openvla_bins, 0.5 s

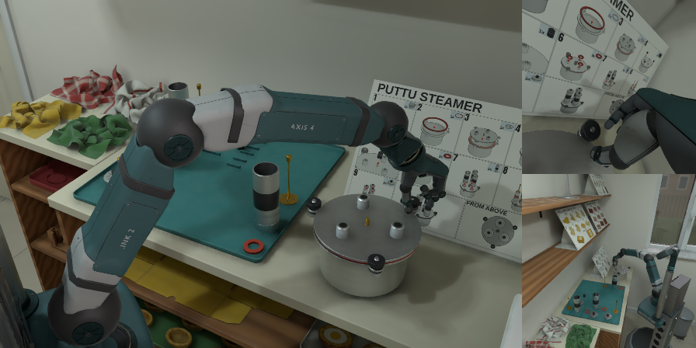R 310 59 1067, 1 83 55, 94 -20 28, 19, tips 15 23 124, 15 71 125, 6 43 74. Base. Camera 781, -2 -83 -56

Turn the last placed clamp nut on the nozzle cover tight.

140 124 132 128 128 128 51 128 128 128 128 128 128 128 128 128 128 128 128
